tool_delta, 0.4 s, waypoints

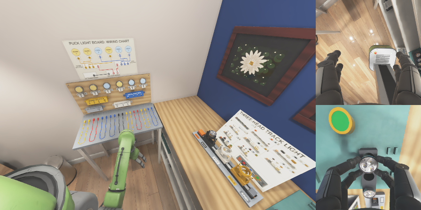R 632 705 -76, 0 100 0, -95 0 -30, 34, tips 18 -25 146, 18 25 147, -18 22 146, -18 -22 146. L -161 716 317, 0 100 0, 98 0 -22, 126, tips 18 74 147, 18 -74 147, -18 -74 147, -18 74 147. Base. Camera 794, 0 62 79, 100 0 0

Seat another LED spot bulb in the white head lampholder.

R450500447500500500484t500515495i500477491m500478491r500521492 L500500500500500500500 B500500500
